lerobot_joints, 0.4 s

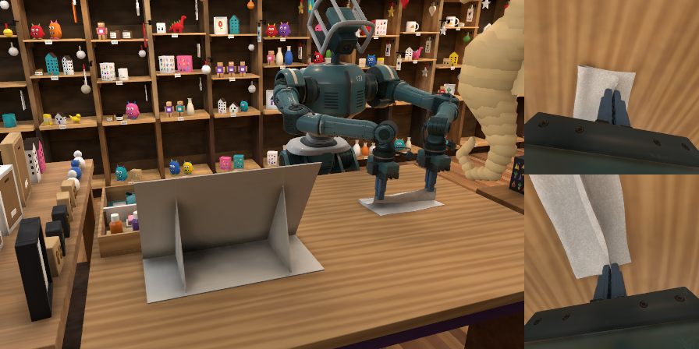R joints 80 18 -83 64 -100 90 -43, 569 -107 53, -1 -1 -100, 100 -2 -1, 2. L joints 81 18 -86 66 -98 88 137, 561 92 52, 0 -1 -100, 100 -3 0, 2. Torso joints 303. Base. Camera 1626 -850 560, -90 30 -33, 32 95 -1
{"right_j1.pos": 80.2, "right_j2.pos": 17.9, "right_j3.pos": -83.4, "right_j4.pos": 63.8, "right_j5.pos": -99.5, "right_j6.pos": 89.8, "right_j7.pos": -43.2, "right_grip.pos": 2, "left_j1.pos": 81.1, "left_j2.pos": 17.7, "left_j3.pos": -85.8, "left_j4.pos": 66.5, "left_j5.pos": -98.1, "left_j6.pos": 87.8, "left_j7.pos": 137.0, "left_grip.pos": 2, "t1.pos": 303.5, "forward.pos": 0.0, "left.pos": 0.0, "turn_left.pos": 0.0}

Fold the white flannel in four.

{"right_j1.pos": 78.0, "right_j2.pos": 15.2, "right_j3.pos": -84.5, "right_j4.pos": 57.3, "right_j5.pos": -100.8, "right_j6.pos": 86.4, "right_j7.pos": -46.8, "right_grip.pos": 0, "left_j1.pos": 78.8, "left_j2.pos": 15.2, "left_j3.pos": -86.8, "left_j4.pos": 60.4, "left_j5.pos": -99.5, "left_j6.pos": 84.6, "left_j7.pos": 133.8, "left_grip.pos": 0, "t1.pos": 303.5, "forward.pos": 0.0, "left.pos": -0.2, "turn_left.pos": 0.0}
